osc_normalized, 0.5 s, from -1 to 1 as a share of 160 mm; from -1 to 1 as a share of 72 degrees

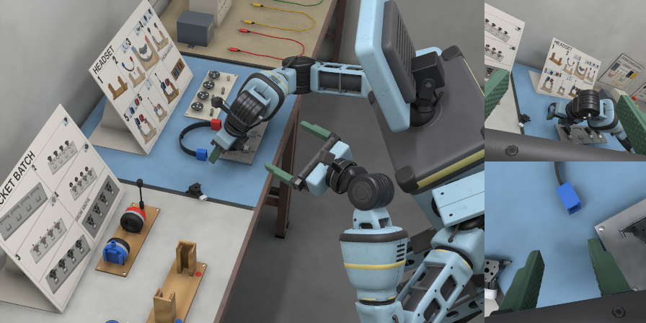R 605 -224 63, 34 -24 -91, -59 -81 0, 46. L 479 149 393, 67 -74 -7, -67 -64 36, 110. Base. Camera 684 1285 1350, -7 -75 -66, -100 7 3

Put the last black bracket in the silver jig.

[0.310, 0.555, -0.019, -0.006, 0.006, -0.243, 0.16, 0.000, 0.000, 0.000, 0.000, 0.000, 0.000, -1.00, 0.000, 0.000, 0.000]
